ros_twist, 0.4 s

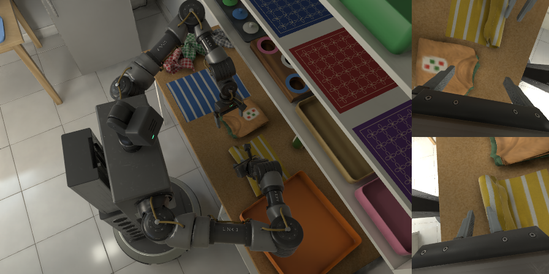R 448 -48 903, -12 49 -86, 97 24 0, 28. L 466 145 972, 6 -27 -96, -97 -23 0, 110. Base. Camera 129 -456 2175, 15 41 -90, 95 -30 2

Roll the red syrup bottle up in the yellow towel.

right_twist: {linear: {x: 0.039, y: 0.011, z: 0.005}, angular: {x: 0.00, y: 0.00, z: 0.00}}
right_gripper: {position: 0.028}
left_twist: {linear: {x: 0.000, y: 0.000, z: 0.000}, angular: {x: 0.00, y: 0.00, z: 0.00}}
left_gripper: {position: 0.110}
cmd_vel: {linear: {x: 0.000, y: 0.000}, angular: {z: 0.000}}
